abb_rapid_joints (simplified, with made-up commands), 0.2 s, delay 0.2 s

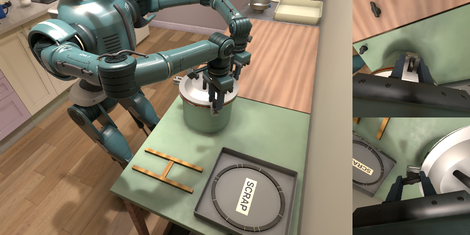R joints 98 16 -99 81 -81 85 14, 503 -41 959, 0 0 -100, -76 65 -1, 38. L joints 92 40 -97 91 91 -85 -68, 502 192 918, -1 1 -100, 87 -50 -1, 29. Torso joints 375. Base. Camera 671 -633 1486, -34 63 -70, 90 44 -5
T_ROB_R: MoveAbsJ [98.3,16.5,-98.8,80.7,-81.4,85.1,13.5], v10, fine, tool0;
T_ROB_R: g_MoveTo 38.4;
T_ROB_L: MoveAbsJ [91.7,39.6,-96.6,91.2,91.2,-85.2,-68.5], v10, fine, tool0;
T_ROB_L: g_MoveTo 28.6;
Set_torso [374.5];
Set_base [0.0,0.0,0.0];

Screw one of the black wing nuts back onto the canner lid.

T_ROB_R: MoveAbsJ [97.6,16.4,-99.2,80.6,-82.0,84.4,13.6], v20, fine, tool0;
T_ROB_R: g_MoveTo 28.3;
T_ROB_L: MoveAbsJ [91.7,39.6,-96.5,91.1,91.3,-85.2,-68.6], v10, fine, tool0;
T_ROB_L: g_MoveTo 0.3;
Set_base [0.1,-0.1,0.0];
